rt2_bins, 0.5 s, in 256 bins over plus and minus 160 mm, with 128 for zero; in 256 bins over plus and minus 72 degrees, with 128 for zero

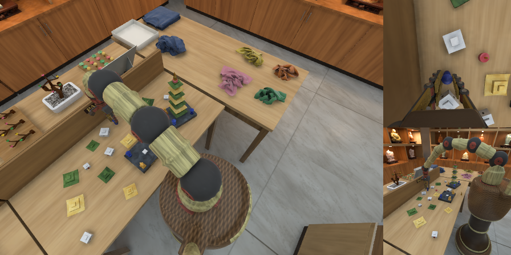R 748 -217 830, -1 0 -100, -98 18 1, 27. Base. Camera 11 128 1830, 21 -45 -87, -90 -43 1

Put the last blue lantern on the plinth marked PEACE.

0 121 129 143 128 128 128 217 128 128 128
